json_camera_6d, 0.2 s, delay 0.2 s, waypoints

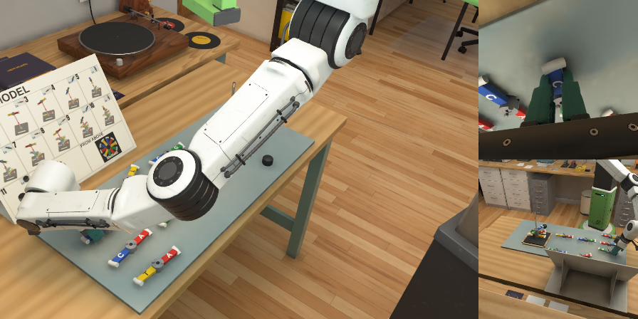R -348 175 1103, 14 58 80, -72 -50 49, 15. Base. Camera 1683, 10 -77 -63
{"arm": {"position": [-0.348, 0.175, 1.103], "rotation": [-0.683, 0.643, -0.347, -0.717, -0.499, 0.487], "gripper": 0.015}, "base": [0.000, 0.000, 0.000]}

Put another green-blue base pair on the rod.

{"arm": {"position": [-0.307, 0.105, 1.116], "rotation": [-0.761, 0.583, -0.285, -0.624, -0.540, 0.565], "gripper": 0.000}, "base": [0.000, 0.000, 0.000]}
